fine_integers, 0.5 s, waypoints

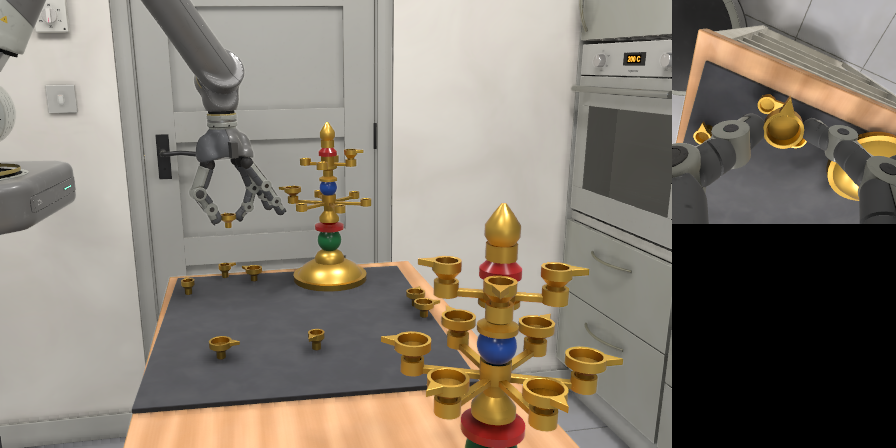R 446 203 141, 1 -1 -100, 89 45 0, 29, tips 0 -27 176, 30 104 172, 0 24 178, -30 106 172. Base. Camera 616 -1077 438, 4 97 -25, 100 -5 -2
44603,20251,14082,16443,26675,-22,2860,0,-2745,17567,3034,10419,17182,0,2445,17775,-3034,10566,17160,0,0,0

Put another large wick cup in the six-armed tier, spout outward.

53526,22181,21406,15094,27516,4,1415,0,-2072,17384,3034,9419,17599,0,1363,17439,-3034,10377,17215,-5,0,0
